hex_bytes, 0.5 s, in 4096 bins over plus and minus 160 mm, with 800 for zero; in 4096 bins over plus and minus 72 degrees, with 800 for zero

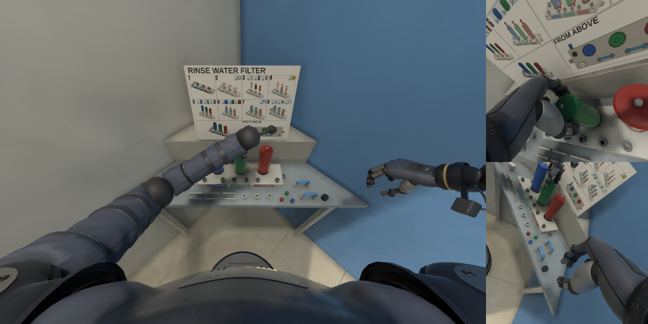R 417 454 221, 0 100 0, -61 0 79, 25, tips 15 27 125, 23 66 126, 7 67 126, -10 41 66, -21 39 60. L -13 560 446, 2 100 0, 44 -1 -90, 56, tips 15 -10 124, 23 -82 126, 6 -81 126, -10 -40 66, -21 -39 59. Base. Head 0 55. Camera 737, 0 82 57, 100 0 0

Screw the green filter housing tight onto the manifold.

800800800800800800BE880080080080080080080080080080080080080080080080380280280A7FD7B67737FD80380080085380080181C7F4800800800800800800800800800800800
